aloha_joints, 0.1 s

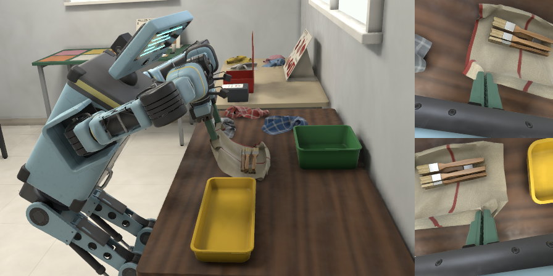R joints 151 28 -93 119 98 -87 88, 448 -73 134, 27 1 -96, 6 -100 1, 2. L joints 149 32 -90 122 97 -90 93, 445 97 136, 28 1 -96, 5 -100 1, 2. Torso joints 272. Base. Camera 619 -1430 645, -13 93 -35, 99 12 -6
[2.593, 0.560, -1.576, 2.132, 1.694, -1.573, 1.620, 0.02, 2.630, 0.491, -1.624, 2.085, 1.713, -1.513, 1.529, 0.02, 0.272, 0.000, 0.000, 0.000]

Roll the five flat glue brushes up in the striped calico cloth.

[2.587, 0.568, -1.589, 2.227, 1.631, -1.551, 1.707, 0.03, 2.629, 0.487, -1.642, 2.170, 1.649, -1.497, 1.617, 0.03, 0.272, 0.000, 0.000, 0.000]
